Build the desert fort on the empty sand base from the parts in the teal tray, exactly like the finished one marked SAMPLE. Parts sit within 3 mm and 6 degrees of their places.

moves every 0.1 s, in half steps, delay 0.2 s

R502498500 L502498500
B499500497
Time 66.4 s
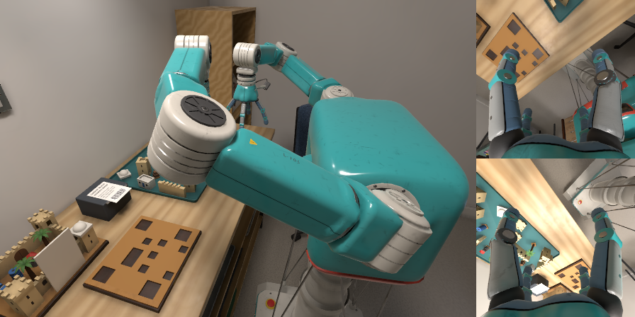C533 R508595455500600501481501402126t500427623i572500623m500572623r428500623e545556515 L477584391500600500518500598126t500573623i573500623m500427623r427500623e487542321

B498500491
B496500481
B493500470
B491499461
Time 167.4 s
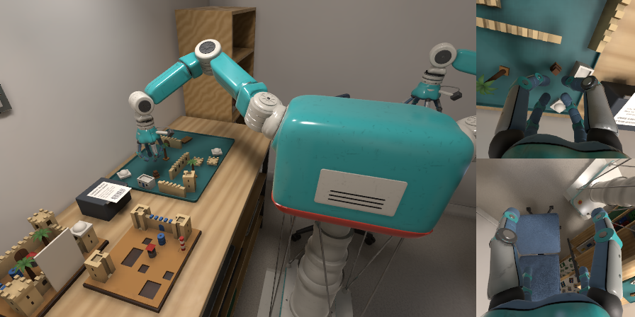C533 R665595464501600500404501526126t500427623i572500623m500572623r428500623e721556423 L420635453500600498562499422029t500521623i521500623m500479623r479500623e477551487

hold
L500502498
L500514498
L500532498
L500556498
L500568498
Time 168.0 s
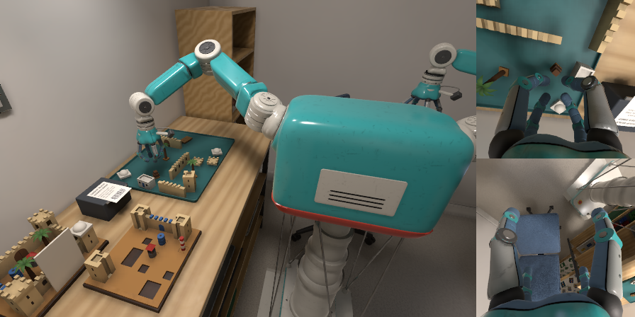C533 R665595464501600500404501526126t500427623i572500623m500572623r428500623e721556423 L420637453500600498562499422029t500521623i521500623m500479623r479500623e476552487

L500556498
L500536498t500495500i496500500m500505500r504500500
L500520500
L500512500t500495500i496500500m500505500r505500500
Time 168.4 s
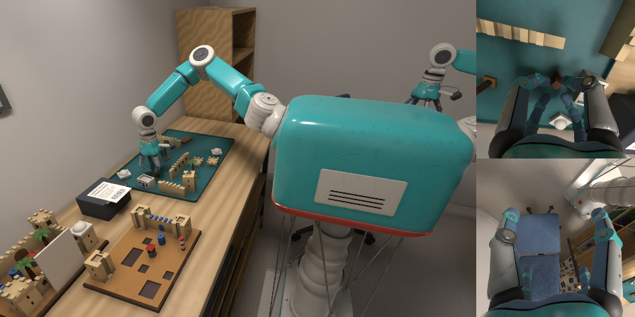C533 R665595464501600500404501526126t500427623i572500623m500572623r428500623e721556423 L420649453500600498562499422029t500521623i521500623m500479623r479500623e472556486

Lt500495500i495500500m500505500r505500500
Lt500495500m500505500r505500500
Lt500495500i495500500m500505500r505500500
Lt500500499i495500500m500501500r505500500
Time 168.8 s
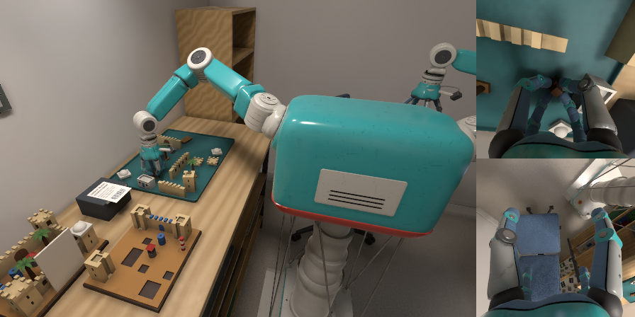C533 R665595464501600500404501526126t500427623i572500623m500572623r428500623e721556423 L420653453500600498562499422018t500516623i517500623m500484623r484500623e471558485

Lt500500499i495500500r500500499
Lt500496498i497500498m500506497r505500497
Lt500492497i492500495m500511495r510500495
Lm500511495
L500496498i493500496
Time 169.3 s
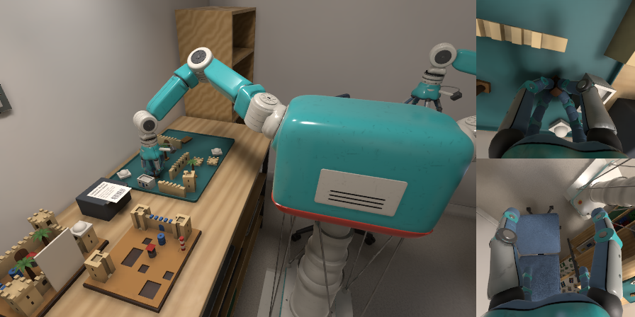C533 R665595464501600500404501526126t500427623i572500623m500572623r428500623e721556423 L420653453500600498562499422014t500513623i513500624m500486624r486500623e471557485

L500478498t500493497i492500496m500509496r509500496
L503454490t500492496i491500495m500510495r510500495
L511434462500496500500t500491496i490500495m500512494r512500494
L522426433500490500500t500491495i489500494r513500493
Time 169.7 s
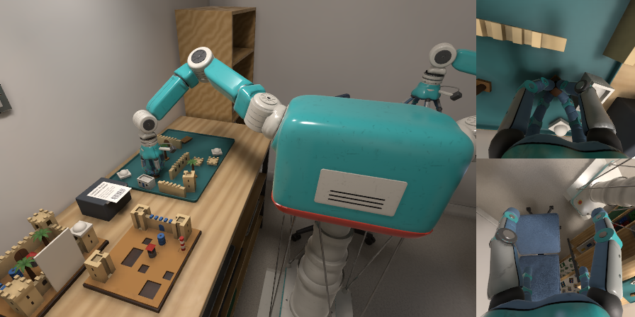C533 R665595464501600500404501526126t500427623i572500623m500572623r428500623e721556423 L420651453500600498562499422009t500511623i511500622m500488623r488500623e471557485

L530434405500484500500
L536448388500482500500
L539462380500480500500
L541472378500480500500
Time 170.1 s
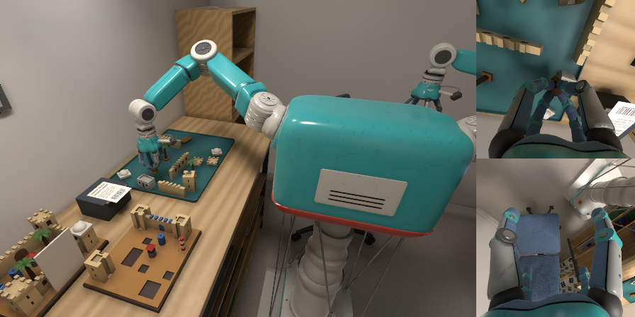C533 R665595464501600500404501526126t500427623i572500623m500572623r428500623e721556423 L424637440499600498567499426009t500511623i511500622m500488623r488500623e473551484

L540480376500480498500
L540484376500480498500
L540490376500480500500
L542494376500480500500
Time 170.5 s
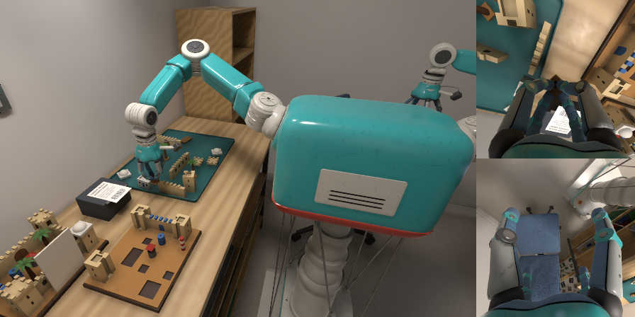C533 R665595464501600500404501526126t500427623i572500623m500572623r428500623e721556423 L433631415500600499578499437009t500511623i511500622m500488623r488500623e464550475

L542500376500480498500t500491495i490500495
L540504376500480498500
L540510376498480500500
L540516376498480500500
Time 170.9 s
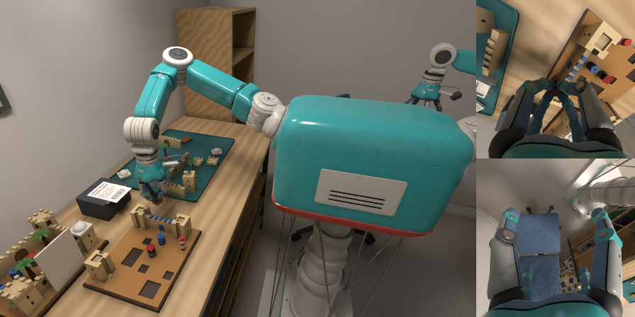C533 R665595464501600500404501526126t500427623i572500623m500572623r428500623e721556423 L443629388501600499586499449009t500511623i511500622m500488623r488500623e452553457

L541524378500480500500
L539532384500482500500
L533546399498484500500
L526556420498486500500
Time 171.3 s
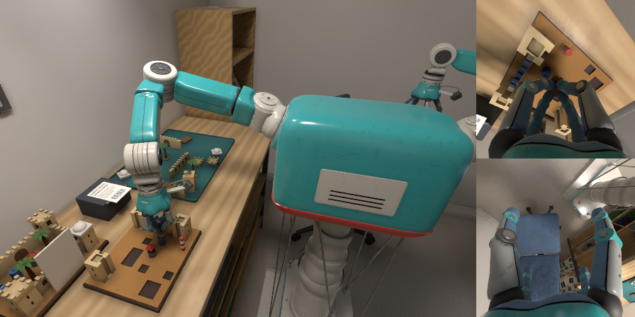C533 R665595464501600500404501526126t500427623i572500623m500572623r428500623e721556423 L452633362501600499593499463009t500511623i511500622m500488623r488500623e444559432

L514552454
L506540483
L500522498
Lt500490494i491500495m501512493
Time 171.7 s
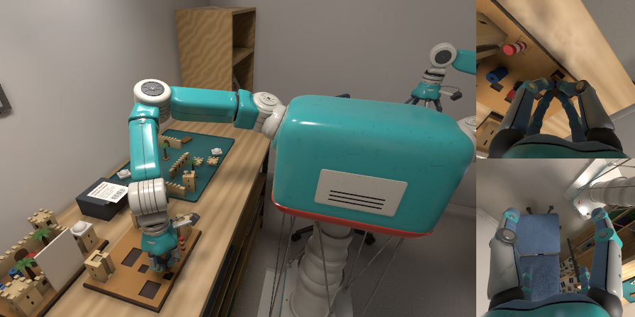C533 R665595464501600500404501526126t500427623i572500623m500572623r428500623e721556423 L458644345501600499596498471009t500511623i511500622m500488623r488500623e445566412

Lm501512493
Lm501512493
Lm501512494
L502500500502500498500i491500496m501512494
L502504498m502512494
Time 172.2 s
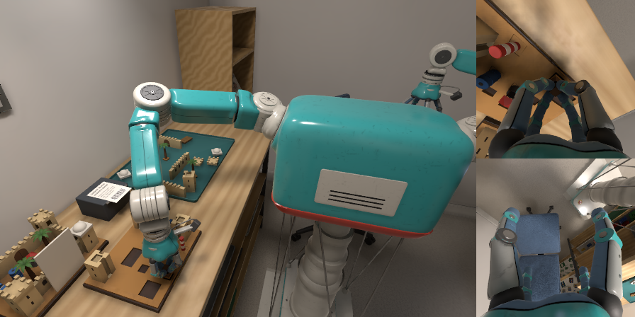C533 R665595464501600500404501526126t500427623i572500623m500572623r428500623e721556423 L458647345501600499596498471009t500511622i511500622m500488623r488500623e445567411

L500512498m502512494
L500516500m502512494
L500510500m502512494
Lm502512494
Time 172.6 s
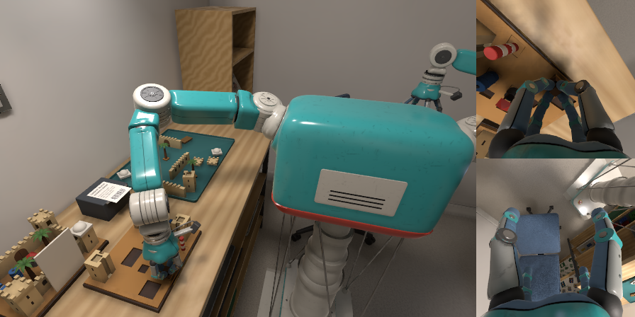C533 R665595464501600500404501526126t500427623i572500623m500572623r428500623e721556423 L459649345502600500596498471009t500511622i511500622m500488623r488500623e445567411

Lm502512494
Lm502512494
L500496500m502512494
L500488500m502512494
L500480500m502512494
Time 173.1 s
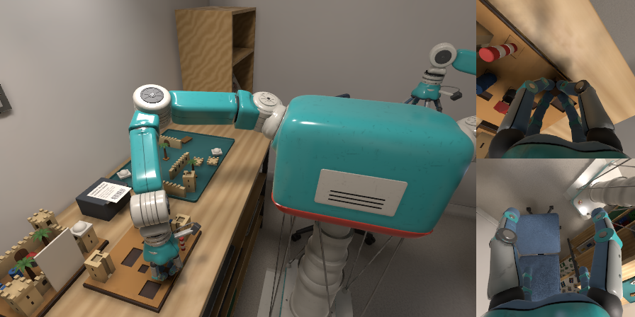C533 R665595464501600500404501526126t500427623i572500623m500572623r428500623e721556423 L459650345502600499596498471009t500511622i511500622m500488623r488500623e445568410

L500482500i492500496m502512494
Lm502512493
Lm502512493
Lm502512494
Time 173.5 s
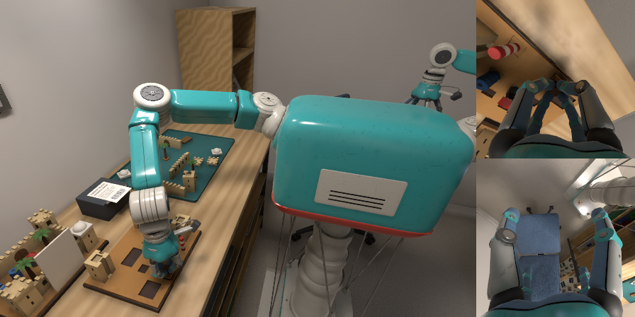C533 R665595464501600500404501526126t500427623i572500623m500572623r428500623e721556423 L459647345502600499596498471009t500511622i511500623m500488623r488500623e445567411

Lm502512494
Lm502512494
L500498498502500498500m502512494
L500498498505500493500m502512494
L500496498507498493500m502512494
L500496498507498493500m502512494
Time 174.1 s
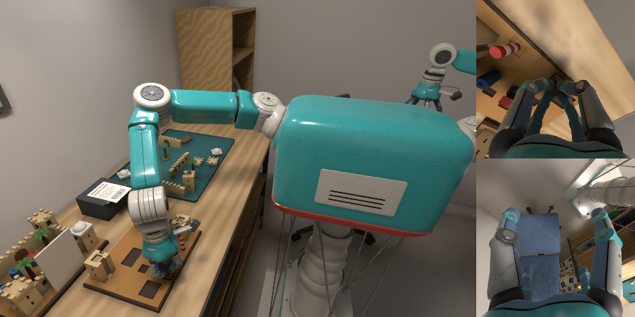C533 R665595464501600500404501526126t500427623i572500623m500572623r428500623e721556423 L459647344503600500596497471009t500511622i511500622m500488623r488500623e445567411

L500502498503500494500t501489494m502512494
L498514500m502512494
L498516500m502512494
Lm503512494
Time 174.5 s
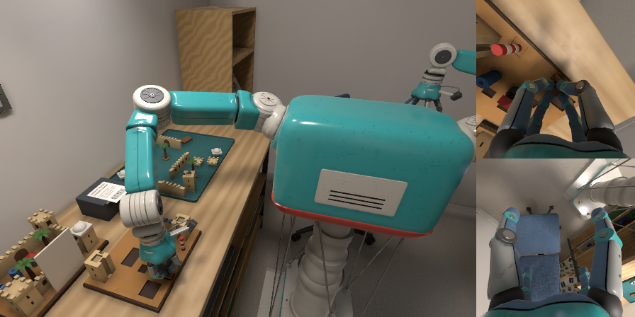C533 R665595464501600500404501526126t500427623i572500623m500572623r428500623e721556423 L459648344508600504596493472009t500511622i511500623m500488623r488500623e445568409

Li493500497m503512494
Lm503512494
Lt501490494m503512494r512500493
Lt500495497i497500498m501506497r506500497
Lt500501500i501500500m500499500r499500500
Lt500502500i502500500m500498500r498500500
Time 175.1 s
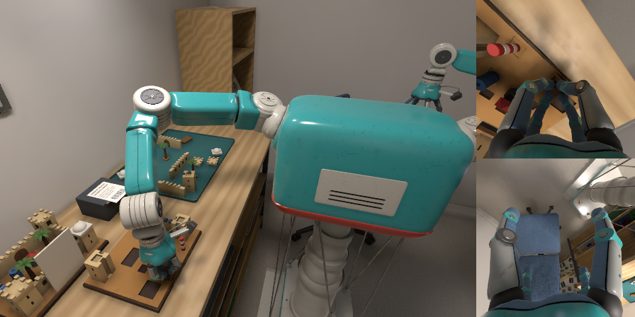C533 R665595464501600500404501526126t500427623i572500623m500572623r428500623e721556423 L458649344508600504596493472009t500511622i511500622m500488623r488500623e445568409

Lt500503500i503500500m500497500r497500500
Lt500504500i504500500m500496500r496500500
Lt500508500i508500501m500492500r492500500
Lt500509500i510500501m500492500
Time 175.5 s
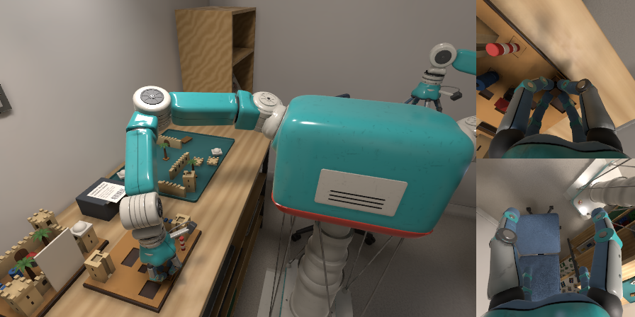C533 R665595464501600500404501526126t500427623i572500623m500572623r428500623e721556423 L458649344508600504596493472014t500513622i513500622m500486623r486500623e445568409

Lt500508501i509500502m500495501
Lt500503501i503500501r498500501
Lt500502501i502500501m500498501r497500501
L500484500t500509500i509500500m500490500r489500500
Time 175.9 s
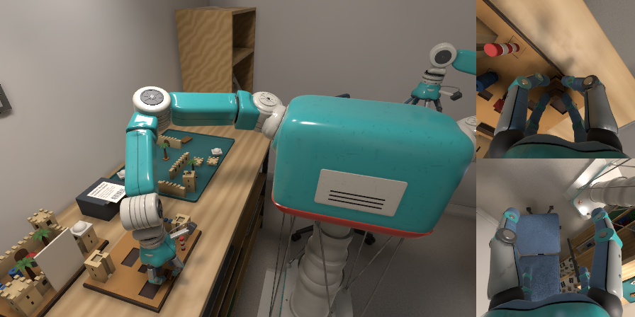C533 R665595464501600500404501526126t500427623i572500623m500572623r428500623e721556423 L458649344508600504596493472030t500522623i522500623m500479623r479500623e445569409

L500464500t500517500i517500500m500482500r482500500
L492446517502510502500t500517500i517500500m500482500r482500500
L481436543502522504500r488500500
L469438569501536504500
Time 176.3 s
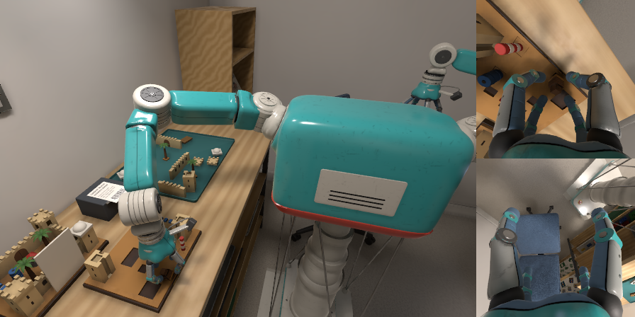C533 R665595464501600500404501526126t500427623i572500623m500572623r428500623e721556423 L458645345508600504595493471052t500534623i532500624m500468624r468500623e445567410

L463450587501546504500
L458464598502550504500
L457472600502552504500
L455478601502552504500
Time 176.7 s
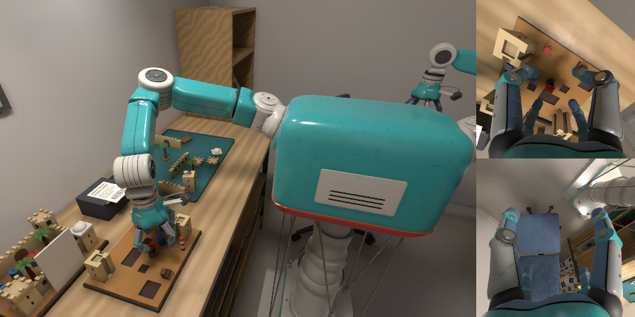C533 R665595464501600500404501526126t500427623i572500623m500572623r428500623e721556423 L451633360506600503584496445069t500541623i540500624m500459624r459500623e444560426

L457484602502552504500
L457488602502554504500
L455490603501554504500
L455492601501554504500
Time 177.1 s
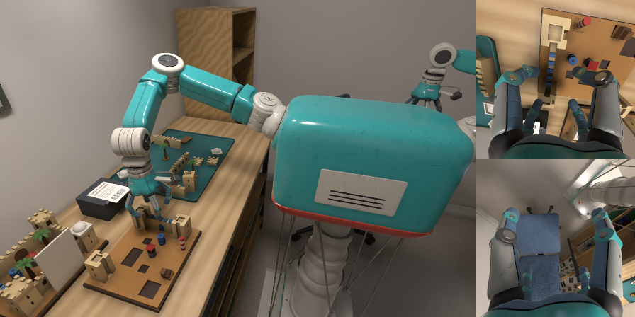C533 R665595464501600500404501526126t500427623i572500623m500572623r428500623e721556423 L441629382504600502556499417069t500541623i541500624m500459624r459500623e448555447

L457494602501552504500
L455498601501552504500
L455500603500554502500
L455504601498554502500
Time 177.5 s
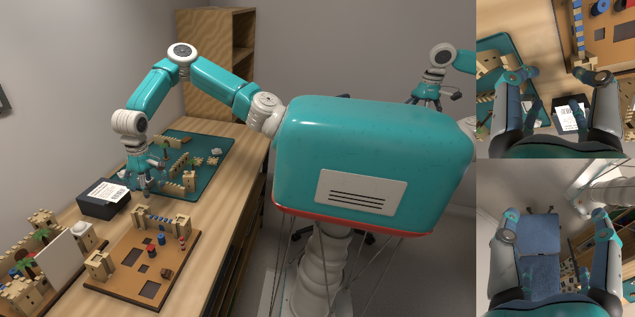C533 R665595464501600500404501526126t500427623i572500623m500572623r428500623e721556423 L431628404502600500520500402069t500541623i541500624m500459624r459500623e457551465

L457506600499552504500
L458512596501550504500
L461516590500546502500
L469520571500536502500
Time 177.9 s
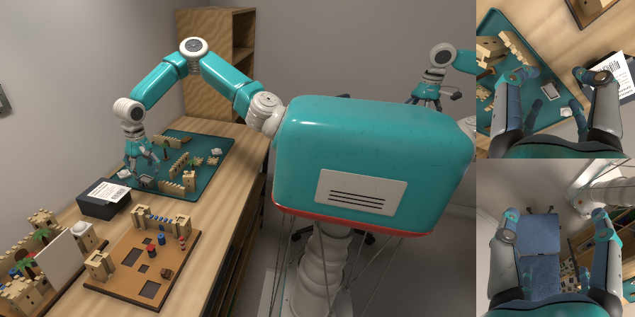C533 R665595464501600500404501526126t500427623i572500623m500572623r428500623e721556423 L421630426500600499480499402069t500541623i541500624m500459624r459500623e465548475

L480524545500524502500
L491518521500512500500
L497506506500504500500
hold
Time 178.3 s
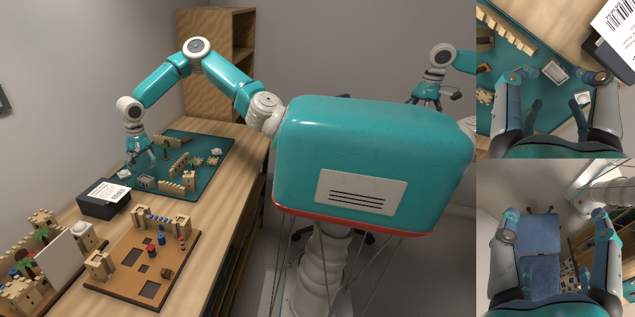C533 R665595465501600500404501526126t500427623i572500623m500572623r428500623e721556423 L415635439499600499458498409069t500541623i541500624m500459624r459500623e468548478

L500498498
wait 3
L500498498
hold
hold
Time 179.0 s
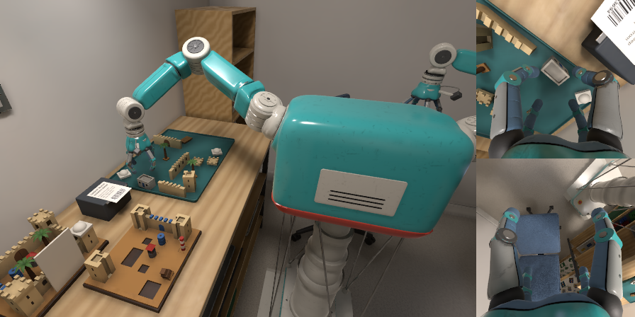C533 R665595464501600500404501526126t500427623i572500623m500572623r428500623e721556423 L415635439499600498457498410069t500541623i541500624m500459624r459500623e468548478

L500500498
L500512498
L498530498
L498552498
L500564500
L502554498
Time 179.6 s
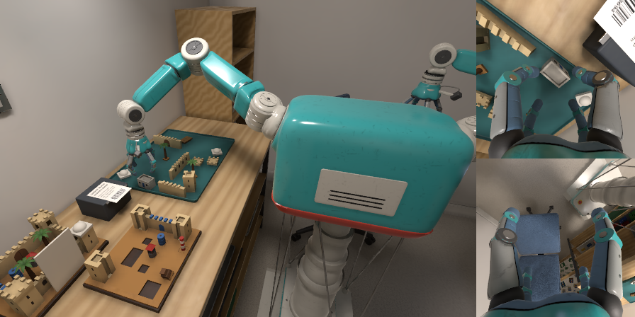C533 R665595464501600500404501526126t500427623i572500623m500572623r428500623e721556423 L415639439499600498457498410069t500541623i541500624m500459624r459500623e466549477

L500536498t500496500i495500500m500505500r504500500
L500520500t500495500r505500500
L500510500t500495500i494500500m500506500r505500500
L500504500t500495500i494500500m500506500r505500500
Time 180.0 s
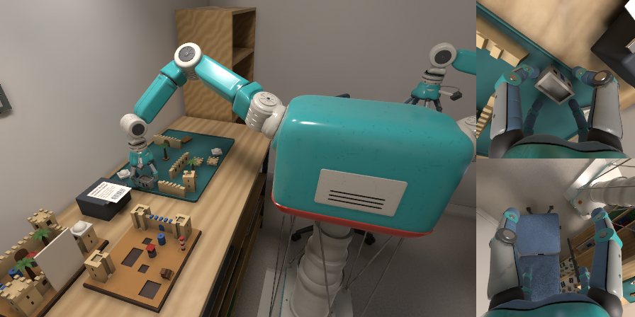C533 R665595464501600500404501526126t500427623i572500623m500572623r428500623e721556423 L415650439499600499457498410068t500541623i540500624m500459624r460500623e462552474

Lt500494500i494500500m500506500r505500500
Lt500494500i494500500m500506500r505500500
Lt500494500i497500500m500506500r505500500
Lt500494500i499500500m500506500r500500499
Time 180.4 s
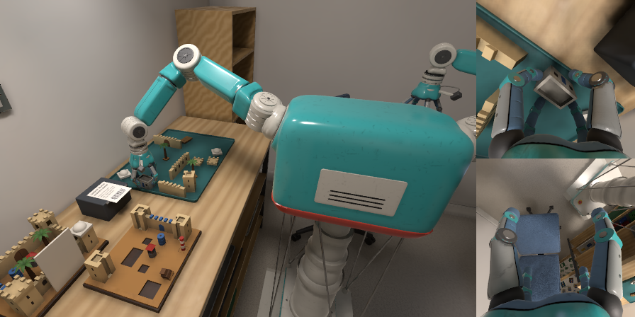C533 R665595464501600500404501526126t500427623i572500623m500572623r428500623e721556423 L415652439499600498457498410054t500534623i533500624m500466624r465500623e461553473

Lt500494500i499500499m500506500
Lt500494500m500506500
Lt500494500m500506500
Lt500494500m500506500r500500501
